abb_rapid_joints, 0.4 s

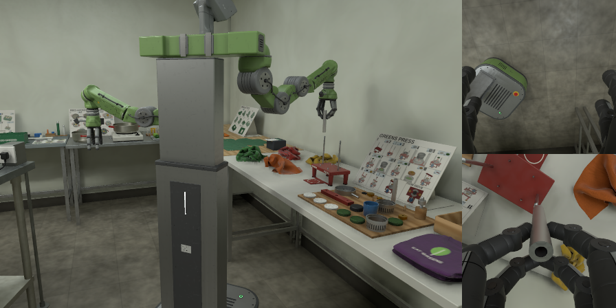R joints 24 55 47 11 118 150 22, 618 -431 337, 0 -1 -100, 30 95 -1, 10, tips 18 -12 145, 18 14 146, -18 5 145, -18 -5 145. L joints 101 -13 88 40 113 156 -131, 4 620 200, 0 0 -100, 81 59 0, 126, tips 18 74 147, 18 -74 147, -18 -74 147, -18 74 147. Torso joints 740. Base. Camera -1289 -646 530, 90 37 -22, 38 -93 1
T_ROB_R: MoveAbsJ [23.8,54.8,47.5,11.0,118.1,149.8,22.1], vmax, fine, tool0;
T_ROB_R: g_MoveTo 9.7;
T_ROB_R: Set_thumb [18.4,-11.6,145.4];
T_ROB_R: Set_index [18.4,14.1,146.0];
T_ROB_R: Set_middle [-18.4,4.6,144.9];
T_ROB_R: Set_ring [-18.4,-4.6,144.9];
T_ROB_L: MoveAbsJ [100.5,-12.9,88.2,40.5,113.4,155.7,-130.8], vmax, fine, tool0;
T_ROB_L: g_MoveTo 126.1;
T_ROB_L: Set_thumb [18.4,74.0,146.6];
T_ROB_L: Set_index [18.4,-74.1,146.5];
T_ROB_L: Set_middle [-18.4,-74.1,146.5];
T_ROB_L: Set_ring [-18.4,74.1,146.5];
Set_torso [739.8];
Set_base [0.0,0.0,0.0];

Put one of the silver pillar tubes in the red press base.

T_ROB_R: MoveAbsJ [23.6,54.6,48.1,10.8,117.9,150.1,22.1], vmax, fine, tool0;
T_ROB_R: g_MoveTo 0.0;
T_ROB_R: Set_thumb [18.4,16.1,128.2];
T_ROB_R: Set_index [18.4,-26.0,119.4];
T_ROB_R: Set_middle [-18.4,-31.4,116.8];
T_ROB_R: Set_ring [-18.4,31.5,116.8];
T_ROB_L: MoveAbsJ [100.4,-12.1,87.4,40.3,113.5,155.5,-130.6], vmax, fine, tool0;
Set_base [0.0,-1.1,-0.1];
